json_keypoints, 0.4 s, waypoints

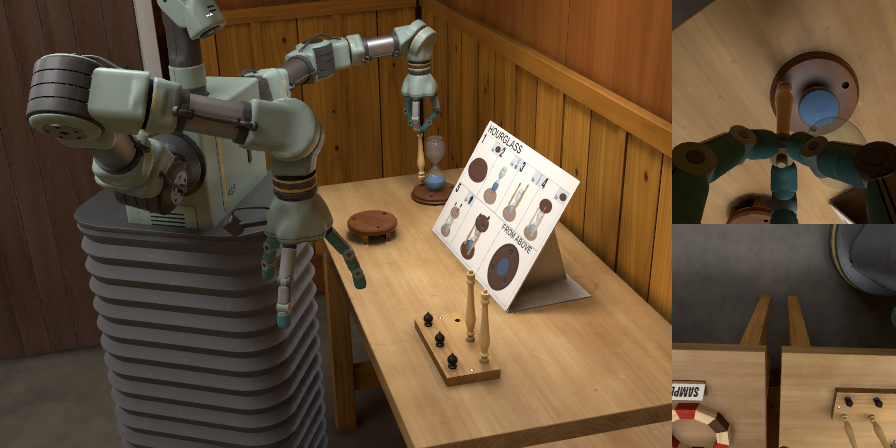R 361 -375 1119, 0 0 -100, 0 100 0, 142, tips 0 -82 147, 71 41 147, -71 41 147. L 291 751 983, 0 0 -100, 88 47 0, 8, tips 0 10 145, 11 -6 145, -12 -7 145. Base. Camera 751 -1375 1710, -29 86 -42, 95 29 -6
{"right": {"points": [361.5, -375.2, 1239.2, 361.2, -456.2, 1119.1, 361.2, -294.1, 1119.2], "thumb": [0.0, -81.8, 146.7], "index": [70.7, 40.8, 146.7], "middle": [-70.7, 40.8, 146.7]}, "left": {"points": [290.9, 751.0, 1102.9, 303.2, 757.5, 982.9, 278.2, 744.1, 983.0], "thumb": [0.0, 10.2, 144.6], "index": [10.6, -6.1, 145.0], "middle": [-12.2, -7.0, 145.1]}, "base": [0.0, 0.0, 0.000]}

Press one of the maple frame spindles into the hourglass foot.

{"right": {"points": [360.5, -375.6, 1239.3, 360.3, -456.5, 1119.2, 360.3, -294.4, 1119.4]}, "left": {"points": [292.2, 751.9, 1102.4, 314.5, 764.6, 982.5, 270.0, 740.6, 982.4], "thumb": [-1.0, -14.8, 127.6], "index": [-25.4, 9.9, 115.0], "middle": [24.8, 12.0, 112.1]}, "base": [0.0, -0.1, 0.000]}
